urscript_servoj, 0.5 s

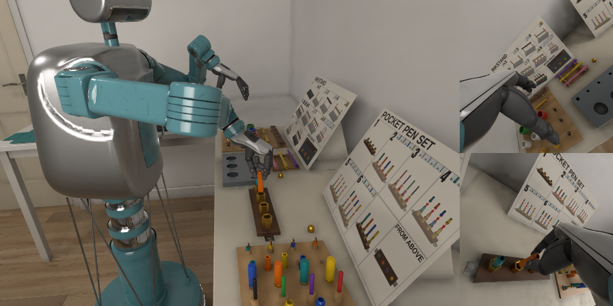R joints 96 36 -106 123 -136 96 -59, 471 -169 95, 3 -2 -100, 87 -50 4, 2, tips 15 34 124, 16 58 126, 7 44 64. L joints 51 48 -23 143 52 -115 56, 409 238 225, 0 0 -100, -100 0 0, 96, tips 15 12 123, 21 -106 124, 4 -106 125. Torso joints 286. Base. Camera 388 -909 492, 0 92 -40, 100 -3 -7
servoj([1.6717, 0.6264, -1.8543, 2.1433, -2.3650, 1.6781, -1.0342]) # right
rq_move(249) # right
set_thumb([0.015, 0.034, 0.124]) # right
set_index([0.016, 0.058, 0.126]) # right
set_middle([0.007, 0.044, 0.064]) # right
servoj([0.8960, 0.8317, -0.4036, 2.5027, 0.9136, -2.0085, 0.9762]) # left
rq_move(0) # left
set_thumb([0.015, 0.012, 0.123]) # left
set_index([0.021, -0.106, 0.124]) # left
set_middle([0.004, -0.106, 0.125]) # left
set_torso([0.286])
set_base([0.000, 0.000, 0.0000])

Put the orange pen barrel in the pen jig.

servoj([1.6563, 0.6222, -1.8651, 2.1339, -2.3836, 1.6691, -1.0279]) # right
rq_move(255) # right
set_thumb([0.016, 0.043, 0.122]) # right
set_index([0.017, 0.050, 0.123]) # right
set_middle([0.007, 0.044, 0.063]) # right
